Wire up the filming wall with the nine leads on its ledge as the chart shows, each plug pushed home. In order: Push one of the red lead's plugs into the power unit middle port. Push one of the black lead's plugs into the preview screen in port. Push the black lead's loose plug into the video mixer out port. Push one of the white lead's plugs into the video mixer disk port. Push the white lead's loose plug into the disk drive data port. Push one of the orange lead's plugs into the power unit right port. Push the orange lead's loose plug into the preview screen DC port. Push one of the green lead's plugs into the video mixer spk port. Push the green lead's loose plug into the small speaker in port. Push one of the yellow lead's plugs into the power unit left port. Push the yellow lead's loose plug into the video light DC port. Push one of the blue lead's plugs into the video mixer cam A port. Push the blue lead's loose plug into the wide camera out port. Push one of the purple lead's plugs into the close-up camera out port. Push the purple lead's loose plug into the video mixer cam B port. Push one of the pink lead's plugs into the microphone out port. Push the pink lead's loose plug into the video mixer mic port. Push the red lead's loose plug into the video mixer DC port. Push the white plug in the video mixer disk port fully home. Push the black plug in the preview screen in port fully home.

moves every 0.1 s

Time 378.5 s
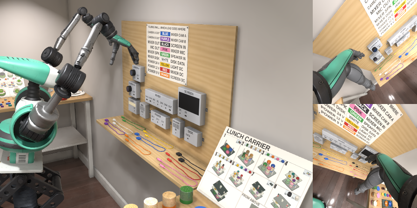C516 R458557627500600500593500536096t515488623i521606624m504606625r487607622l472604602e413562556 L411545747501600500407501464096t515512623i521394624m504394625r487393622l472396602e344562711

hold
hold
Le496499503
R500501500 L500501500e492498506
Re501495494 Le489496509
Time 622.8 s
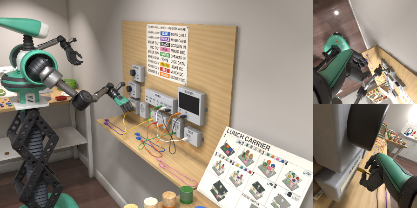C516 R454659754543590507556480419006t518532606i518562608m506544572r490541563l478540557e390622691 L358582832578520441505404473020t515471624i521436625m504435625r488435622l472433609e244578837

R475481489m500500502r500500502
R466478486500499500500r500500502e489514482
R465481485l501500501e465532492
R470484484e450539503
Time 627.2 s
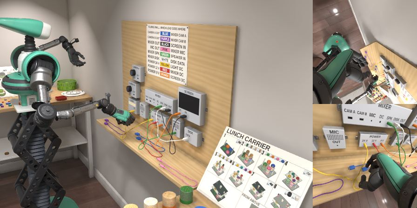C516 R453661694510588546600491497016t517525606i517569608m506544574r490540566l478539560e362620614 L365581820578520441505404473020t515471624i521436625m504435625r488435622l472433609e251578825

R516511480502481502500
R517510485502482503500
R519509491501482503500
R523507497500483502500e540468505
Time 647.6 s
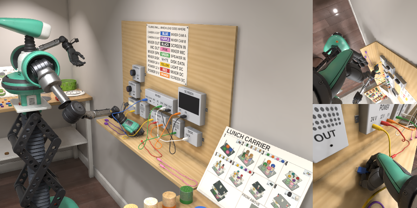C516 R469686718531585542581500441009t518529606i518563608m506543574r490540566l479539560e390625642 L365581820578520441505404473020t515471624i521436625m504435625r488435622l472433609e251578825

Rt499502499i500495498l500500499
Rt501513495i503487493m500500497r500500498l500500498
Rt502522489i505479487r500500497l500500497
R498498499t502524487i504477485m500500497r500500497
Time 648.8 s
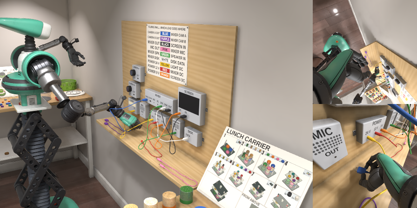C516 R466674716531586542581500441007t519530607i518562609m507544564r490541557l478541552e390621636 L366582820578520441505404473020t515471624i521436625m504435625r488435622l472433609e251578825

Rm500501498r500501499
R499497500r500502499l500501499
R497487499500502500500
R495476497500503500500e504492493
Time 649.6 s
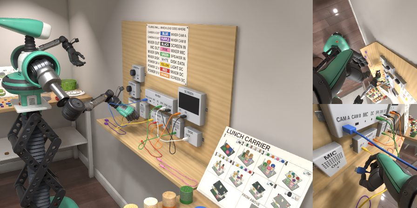C516 R462657713534585539576499435008t518530607i519562609m506545562r490543555l478542550e392618633 L366581820578520441505404473020t515471624i521436625m504435625r488435622l472433609e251578825

R493467496500504500500t502522487i503478485
R493467496499503500500t502524486i504476484
R493468496499503500500t503525485i505476483e506491498
R492468496500504500500e507491499
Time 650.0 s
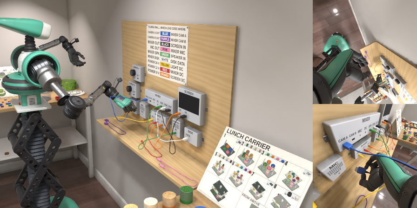C516 R459644711537586537573498432008t519530607i518561609m506545562r490543555l478542550e393615632 L366581820578520441505404473020t515471624i521436625m504435625r488435622l472433609e251578825

R492468496500504500500
R492467496499504500500t501523486i505478485
R493467496499504500500
R493468496499503500500t500519489i504482488m500501500
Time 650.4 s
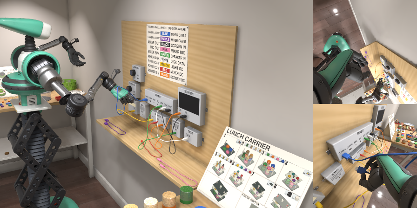C516 R456630709539586534569497428008t519530607i518561609m506545562r490543555l478542550e396612633 L366582820578520441505404473020t515471624i521436625m504435625r488435622l472433609e251578825

R493468496500503499500t501521488i505480487
R493470496500504499500t501523486i505478485
R495481498t502525484i506476483
hold
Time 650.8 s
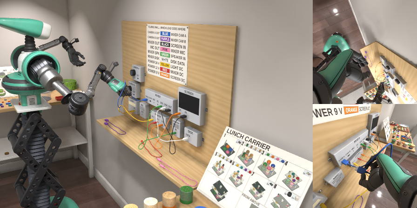C516 R454620708541585532566497425008t519530607i518561609m506546562r490543555l478542550e398611635 L366581820578520441505404473020t515471624i521436625m504435625r488435622l472433609e251578825

R500499500
hold
hold
B499502500
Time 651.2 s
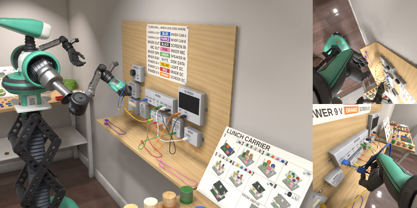C516 R454620708541585532566497425008t520530607i518561609m506546562r490543555l478542550e398611635 L366581820578520441505404473020t515471624i521436625m504435625r488435622l472433609e251578825

B496509500
B493517500
R496498502499500500500 B489525500
B486532501
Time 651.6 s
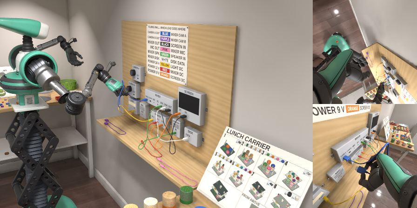C516 R448620713540586532566497425008t520530607i518561609m506546562r490543555l478542550e393611639 L359581824578521441505404473020t515471624i521436625m504435625r488435622l472433609e245578829

B484537501
Rt500523485i505477484 B483539501
Rt500520489i504480488m500500499 B483540500
Rt499515492i503484491r499501499l500500499 B483540500
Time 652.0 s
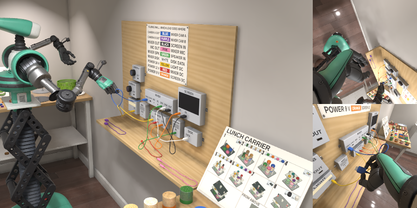C516 R432620724541586532566496425008t520531607i519561609m506546562r490543555l478542550e378611649 L343581835579520441505404473020t515471624i521436625m504435625r488435622l472433609e231578839

Rt499513493i502486492 B484537500
B486532501
Rm500500501r500500501l501500501 B489526501
B492518500
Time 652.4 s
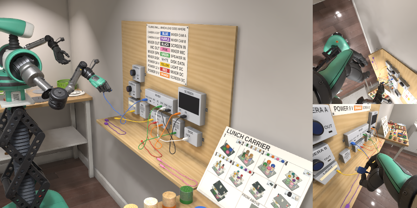C516 R420620732541586532566496425008t518531607i518562609m506546562r490544555l478542550e366611658 L331582844579520442505404474020t515471624i521436625m504435625r488435622l472433609e218578847

B496509500
hold
hold
R502501499
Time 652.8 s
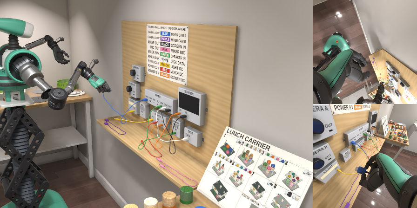C516 R420620732541586532566496425008t518530607i518562609m506546562r490544556l478542551e364611659 L331581844579520442505404473020t515471624i521436625m504435625r488435622l472433609e216578848

hold
hold
hold
hold
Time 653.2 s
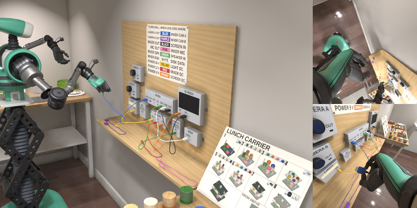C516 R419620733541586532566496425008t518530607i518562609m506546562r490544556l478542551e364611659 L330582844579520442505404473020t515471624i521436625m504435625r488435622l472433609e216578848

hold
hold
hold
hold
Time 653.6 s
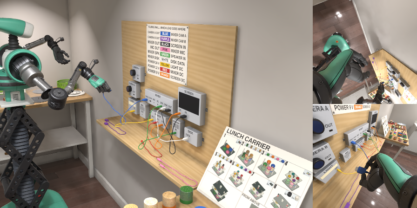C516 R420620733541586532566496425008t518530607i518562609m506546562r490544556l478542551e364611659 L331581844579520442505404473020t515471624i521436625m504435625r488435622l472433609e216578848

R510511497500501500500
R522525493500502500500
R531535490500502500500t500514493i503484491r500499500
R536539488500502500500t500517491i504482489
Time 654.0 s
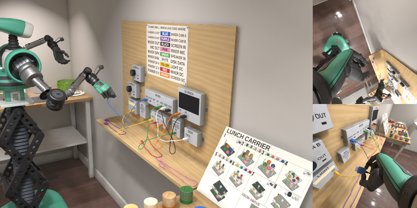C516 R429631730541586531565496424008t518530607i518561609m506546562r490543556l478542551e363612658 L331581844579520442505404473020t515471624i521436625m504435625r488435622l472433609e216578848

R537540488500503500500t500519489i504480487
R537540488500503500500t502522488i505478486e499505504
R538535489500504499500t502524486i505476484e502504508
R537525490500504499500t504525484i505475481
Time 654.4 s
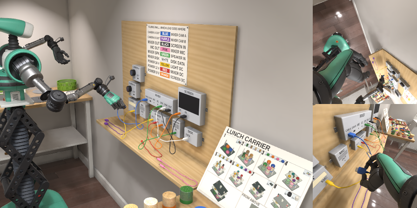C516 R445647725542586529561497421008t516531607i518562610m506546562r490543556l478542551e362614660 L331581844579520442505404473020t515471624i521436625m504435625r488435622l472433609e216578848

R522494496500504499500
R506462503500504499500
R496445508500503500500
R493443509500503500500t503523486i505476483e514487511
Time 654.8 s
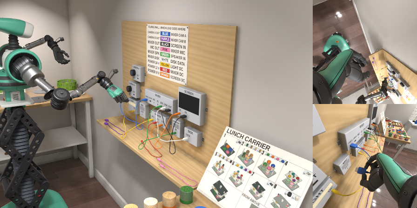C516 R448632727544586527557496418008t516531607i518562610m506546562r490543556l478542551e366613665 L331581844579520442505404473020t515471624i521436625m504435625r488435622l472433609e216578848

R493444508500503500500t503525484i505474481e516485513
R496444508499503500500t504525484e516485517
R500445510499503500500e518483522
R504448511500503500500
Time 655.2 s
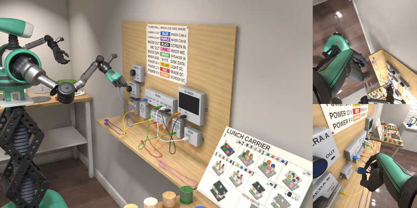C516 R447608731546586524553496415008t516531607i519562610m506546562r490543556l478542551e373606672 L331581844579520442505404473020t515471624i521436625m504435625r488435622l472433609e216578848

R513463515t504524486i505476483
R523479518500501500500t503519489i503479486m500500499r500501499l500500499
R526495517500501500500t503515492i503483490r500501498
R523505513t503516491i503482489r500501499
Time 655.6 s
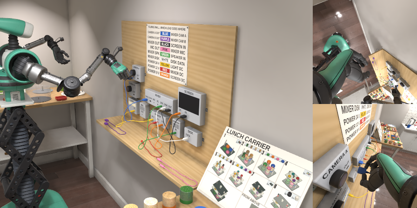C516 R454601737545586523552496414008t516531607i518562610m506546562r490544555l478542550e378600684 L331582844579520442505404473020t515471624i521436625m504435625r488435622l472433609e216578848

R514506507t503519489i504480487
Rt503521487i505478485m500500501r500500501l500500501
Rt503521488i504479486
Rt502516491i504482489m500500499r500500499
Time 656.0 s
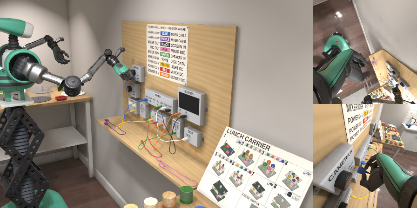C516 R458602739546586523551496414008t517531607i518562610m506546562r490544556l478542551e378600687 L331581844579520442505404473020t515471624i521436625m504435625r488435622l472433609e216578848

R500500500t501513493i503485491m500500499r500500499
hold
R502500501500500501500m500500501l501500500
R503500502499500503500
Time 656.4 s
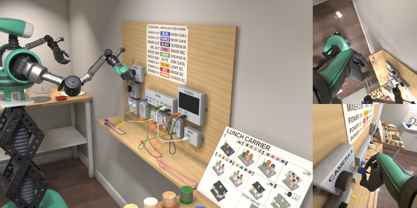C516 R458602739545586523551496414008t516531607i518562610m506546562r490544555l478542550e378600687 L331582844579520442505404473020t515471624i521436625m504435625r488435622l472433609e216578848

R504500503498501504500
R504499504498501504500
R504499504499501504500
R505499503499501504500
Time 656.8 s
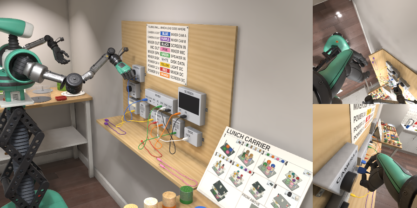C516 R460603740540589521551497414008t516531607i518562610m506546562r490544555l478542550e380597692 L331582844579520442505404473020t515471624i521436625m504435625r488435622l472433609e216578848

R505500503
R505500503499500501500
R504500502
hold
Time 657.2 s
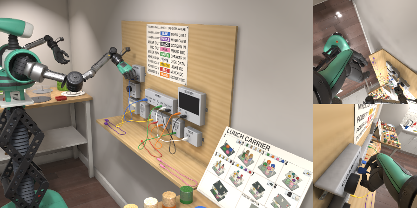C516 R462603741538590519550497414008t515531607i518562610m506546562r490544555l478542550e380595695 L330581844579520442505404473020t515471624i521436625m504435625r488435622l472433609e216578848

Rt503515492i504483490r500499501
Rt503518491i504481488
Rt504520489i505479486
R502500502500501500500t504523486i505476483
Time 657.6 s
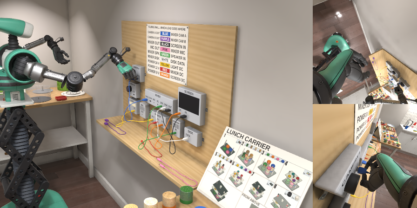C516 R462603741538590519550497414008t515531607i518562610m506546562r490543556l478542551e380595695 L330581844579520442505404473020t515471624i521436625m504435625r488435622l472433609e216578848

R503499504500502500500t505525484i506474481
R503499505500502500500
R504499506501502499500
R505500507500503499500
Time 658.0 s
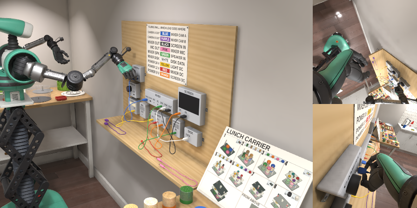C516 R462602742539590518547497412008t514531607i518562610m506546562r490543556l478542551e380594697 L330581843579520442505404473020t515471624i521436625m504435625r488435622l472433609e216578848

R505500508500503500500
R505500508500502500500
R507500508
R508500508
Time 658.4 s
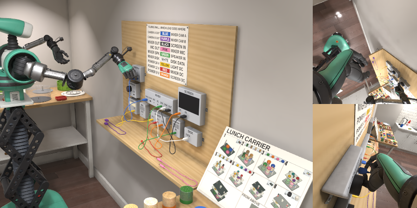C516 R463602743540590516544497410007t513532607i518562610m506546562r490543556l478542551e380593699 L330581843579520442505404473020t515471624i521436625m504435625r488435622l472433609e216578848

R508501508
R506501507
R507501507
R508501508
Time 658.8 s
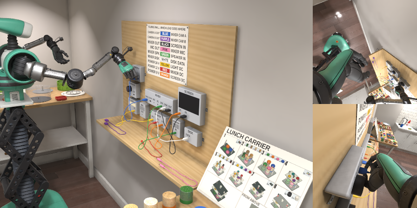C516 R463602743540590516544497410007t513532607i518562610m506546562r490543556l478542551e380592701 L330581843579520442505404473020t515471624i521436625m504435625r488435622l472433609e216578848

hold
hold
hold
R505501505500495500500
R502501503500492500500
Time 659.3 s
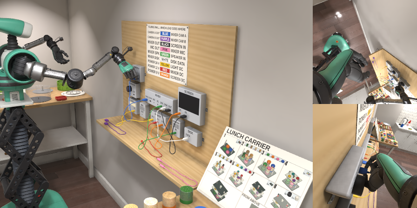C516 R463602743540590517545497411007t513532607i518563610m506546562r490543556l478542551e380592700 L330581843579520442505404473020t515471624i521436625m504435625r488435622l472433609e216578848

R500501501500490500500
R498501500500491501500
R498501500500494501500
hold
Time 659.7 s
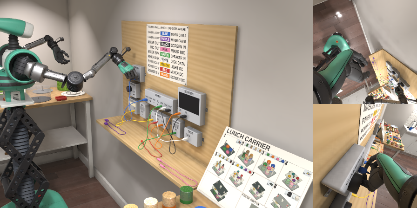C516 R463602743537590521555497416008t516531607i518562610m506546562r490543556l478542551e380595695 L331581844579520442505404473020t515471624i521436625m504435625r488435622l472433609e216578848

R499500502500499500500
hold
Rt502520489i504479487
Rt500507497i501492497
R499501501t500499500i500501500
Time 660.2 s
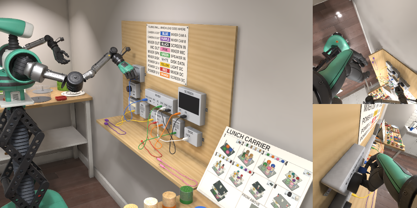C516 R463602743537590522556497417008t516531607i518562610m506546562r490543556l478542551e380595695 L331581844579520442505404473020t515471624i521436625m504435625r488435622l472433609e216578848

Rt500498500
Rt500498500i500502500
Rt500497500i500502500
Rt500495500i500506499m500499502r500499502l500499501
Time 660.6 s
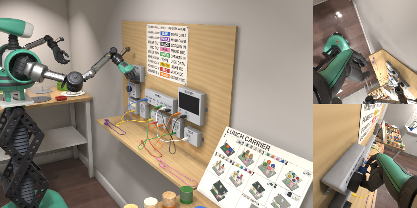C516 R463603743537590522556497417012t516529607i518565610m506546562r490543556l478542551e380595695 L331581844579520442505404473020t515471624i521436625m504435625r488435622l472433609e216578848

Ri499506498m500498506l501497503
Rt501498499i499504498m500498507r500498506l501498505
Ri500500499m500499507r500499504l500499503
Rm500500506l500501504
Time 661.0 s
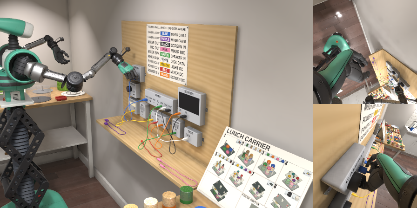C516 R463603743537590522556497417017t517525606i517570608m506543571r490541561l478540555e380595695 L331581844579520442505404473020t515471624i521436625m504435625r488435622l472433609e216578848

Ri500498500r500500502l500500503
Rl500500503
Rm500500501r500500502
R499498499r500500502
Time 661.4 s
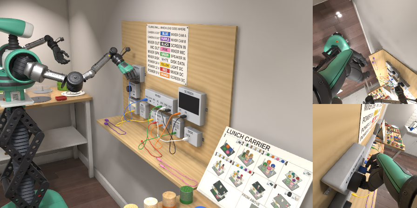C516 R463603743537590522556497417016t517525606i517569608m506543574r490541563l478540558e380595695 L331582844579520442505404473020t515471624i521436625m504435625r488435622l472433609e216578848

R494493496l501500501e501497493
R488487493500498500500r500500502
R479481487500493500500
R471481483501488500500l500499501
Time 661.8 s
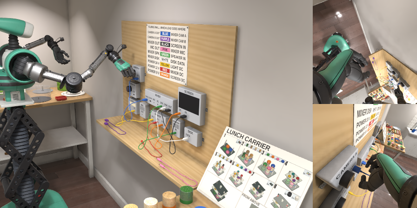C516 R456597739536590524561497421016t517525606i517568608m506543574r490541565l479540559e380595689 L331582844579520442505404473020t515471624i521436625m504435625r488435622l472433609e216578848

R468486484501485499500
R469495491501483499500
R472509501501482500500
R476523511501482500500
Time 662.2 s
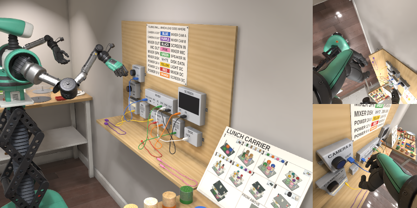C516 R443597737530589534578497438016t517525606i517568608m506543574r490541566l479539560e376600674 L330581844579520442505404473020t515471624i521436625m504435625r488435622l472433609e216578848

R479533518501482500500e486515478
R481538521501482500500
R481540522501482500500
R480540522501482500500
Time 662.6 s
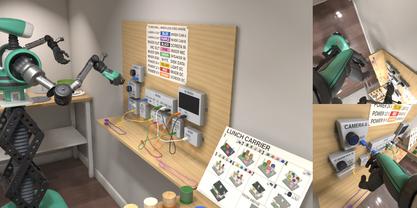C516 R435613746520589542592498460016t517525606i517568608m506543574r490541566l479539560e370607666 L331582844579520442505404473020t515471624i521436625m504435625r488435622l472433609e216578848

R480540523501481500500
R480541523502481500500
R481541522502482500500
R481540522501482500500e489508492
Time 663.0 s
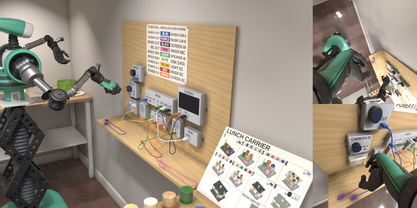C516 R425631756508588547599498486016t517525606i517568608m506543574r490541566l479539560e364613661 L331581844579520442505404473020t515471624i521436625m504435625r488435622l472433609e216578848

R481540522501482501500e491507494
R481541522502482501500e492508497
R481541523502482500500e492510500
R481540523501482500500e494509503
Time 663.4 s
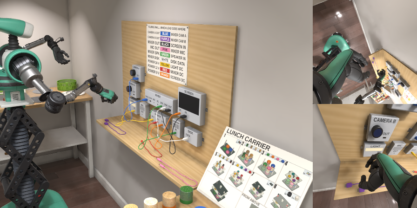C516 R417646764496587549600499510016t517525606i517568608m506543574r490541566l479539560e361616660 L331582844579520442505404473020t515471624i521436625m504435625r488435622l472433609e216578848

R481540523501482501500
R482540522501482501500
R485539519501483500500
R489537516502485500500
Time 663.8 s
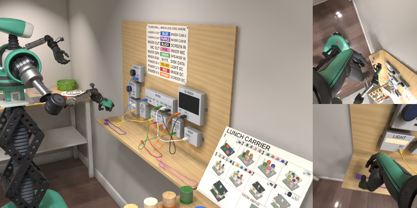C516 R408664774481586547593500538016t517525606i517568608m506543574r490541566l479539560e359620663 L331581844579520442505404473020t515471624i521436625m504435625r488435622l472433609e216578848

R495535511501486500500
R500533507501487500500
R503529504501489501500
R505524502500491501500
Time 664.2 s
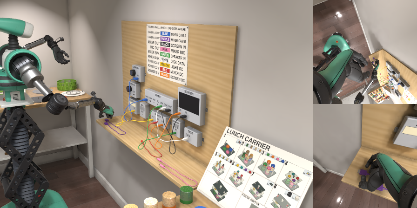C516 R407677777473585545585500552016t517525606i517568608m506543574r490541566l479539560e361621668 L331581844579520442505404473020t515471624i521436625m504435625r488435622l472433609e216578848

R504514501500495500500
R502505500
hold
hold
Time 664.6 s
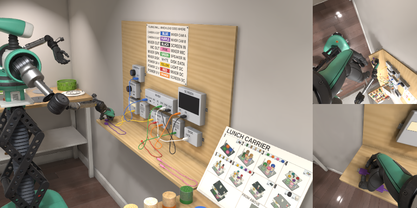C516 R408680777470585543583500556016t517525606i517568608m506543574r490541566l479539560e361621670 L331581844579520442505404473020t515471624i521436625m504435625r488435622l472433609e216578848

R502506500
R504513501500501500500
R503514501
R501511500
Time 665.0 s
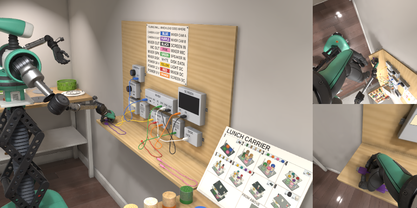C516 R409685777471585543583500556016t517525606i517568608m506543574r490541566l479539560e361622672 L331582844579520442505404473020t515471624i521436625m504435625r488435622l472433609e216578848

hold
R500502500
hold
hold
R500503500t499502501i500497500
